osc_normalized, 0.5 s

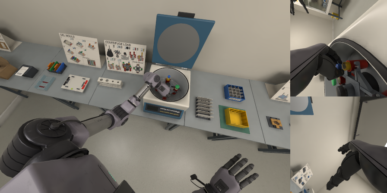R 414 -301 393, 87 -42 -24, 41 38 83, 96, tips 15 -12 123, 26 105 124, 5 106 125, -16 106 122, -40 102 103. L 611 181 188, 60 -13 -79, 25 97 3, 17, tips 15 -31 124, 22 -62 125, 5 -63 125, -12 -43 56, -28 -40 51. Base. Camera 205 42 930, 32 29 -90, 68 -73 0

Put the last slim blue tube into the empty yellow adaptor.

[0.000, 0.000, 0.000, 0.000, 0.000, 0.000, -1.00, 0.000, 0.000, 0.000, 0.000, 0.000, 0.000, 0.000, 0.000, 0.000, 0.000, 0.000, 0.000, 0.000, 0.000, 0.000, 0.000, 0.000, 0.000, 0.000, 0.000, 0.000, 0.46, -0.003, 0.040, 0.003, 0.001, -0.030, 0.002, 0.000, -0.028, 0.002, -0.001, 0.002, 0.023, -0.002, 0.005, 0.014, 0.000, 0.000, 0.000]
